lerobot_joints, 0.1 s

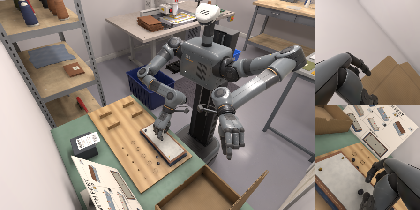R joints 62 18 -69 100 26 -90 80, 537 133 80, 3 0 -100, 99 13 3, 11, tips 17 27 108, 26 67 111, 6 44 75, -13 40 67. L joints -1 128 -10 122 28 -67 116, 578 495 344, 47 51 -72, -49 -53 -70, 29, tips 17 -15 124, 26 -78 125, 6 -44 75, -13 -40 67. Torso joints 633. Base. Camera 997 610 884, -50 -56 -66, -74 67 -1
{"right_j1.pos": 62.0, "right_j2.pos": 17.5, "right_j3.pos": -68.7, "right_j4.pos": 100.2, "right_j5.pos": 25.7, "right_j6.pos": -89.8, "right_j7.pos": 79.8, "right_grip.pos": 12, "right_thumb_x.pos": 17.3, "right_thumb_y.pos": 27.3, "right_thumb_z.pos": 107.8, "right_index_x.pos": 25.7, "right_index_y.pos": 66.8, "right_index_z.pos": 110.6, "right_middle_x.pos": 5.6, "right_middle_y.pos": 43.5, "right_middle_z.pos": 74.9, "right_ring_x.pos": -13.1, "right_ring_y.pos": 39.8, "right_ring_z.pos": 66.9, "left_j1.pos": -1.2, "left_j2.pos": 128.4, "left_j3.pos": -10.0, "left_j4.pos": 122.3, "left_j5.pos": 28.1, "left_j6.pos": -67.1, "left_j7.pos": 116.2, "left_grip.pos": 30, "left_thumb_x.pos": 16.5, "left_thumb_y.pos": -15.1, "left_thumb_z.pos": 123.7, "left_index_x.pos": 26.3, "left_index_y.pos": -77.8, "left_index_z.pos": 125.3, "left_middle_x.pos": 5.6, "left_middle_y.pos": -43.6, "left_middle_z.pos": 75.2, "left_ring_x.pos": -13.1, "left_ring_y.pos": -40.1, "left_ring_z.pos": 66.8, "t1.pos": 633.1, "forward.pos": 0.0, "left.pos": 0.0, "turn_left.pos": 0.0}

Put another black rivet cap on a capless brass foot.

{"right_j1.pos": 63.1, "right_j2.pos": 19.9, "right_j3.pos": -68.6, "right_j4.pos": 99.7, "right_j5.pos": 29.0, "right_j6.pos": -82.2, "right_j7.pos": 71.8, "right_grip.pos": 11, "right_thumb_x.pos": 17.4, "right_thumb_y.pos": 27.4, "right_thumb_z.pos": 107.9, "right_index_x.pos": 25.9, "right_index_y.pos": 65.8, "right_index_z.pos": 109.7, "right_middle_x.pos": 5.6, "right_middle_y.pos": 43.5, "right_middle_z.pos": 75.0, "right_ring_x.pos": -13.1, "right_ring_y.pos": 39.8, "right_ring_z.pos": 67.0, "left_j1.pos": -1.2, "left_j2.pos": 128.4, "left_j3.pos": -10.0, "left_j4.pos": 122.3, "left_j5.pos": 28.1, "left_j6.pos": -67.1, "left_j7.pos": 116.1, "left_grip.pos": 31, "left_thumb_x.pos": 16.6, "left_thumb_y.pos": -14.9, "left_thumb_z.pos": 123.7, "left_index_x.pos": 26.6, "left_index_y.pos": -77.8, "left_index_z.pos": 125.2, "left_middle_x.pos": 5.6, "left_middle_y.pos": -43.7, "left_middle_z.pos": 75.3, "left_ring_x.pos": -13.1, "left_ring_y.pos": -40.1, "left_ring_z.pos": 66.9, "t1.pos": 632.7, "forward.pos": 0.0, "left.pos": 0.0, "turn_left.pos": 0.0}
